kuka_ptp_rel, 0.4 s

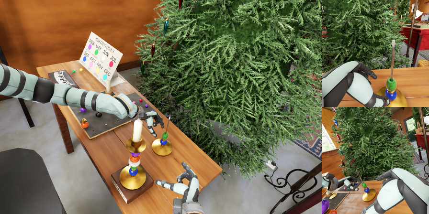R joints 4 39 -9 111 98 -49 43, 433 -175 184, 0 93 -37, 100 0 0, 61, tips 13 -11 103, 13 89 104, 5 36 63. L joints 40 25 -47 86 29 -60 111, 566 31 94, 22 -59 -77, -94 -35 1, 32, tips 13 -9 105, 13 -69 106, 5 -37 62. Torso joints 361. Base. Camera 172 -323 662, 56 52 -64, 76 -63 15

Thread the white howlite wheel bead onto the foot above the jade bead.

R: PTP_REL {A1 0.01, A2 0.00, A3 0.03, A4 -0.11, A5 0.15, A6 -0.03, A7 -0.14}
R: GRIP(60.4)
L: PTP_REL {A1 -7.21, A2 12.90, A3 3.50, A4 11.62, A5 3.04, A6 0.45, A7 1.50}
L: GRIP(31.8)
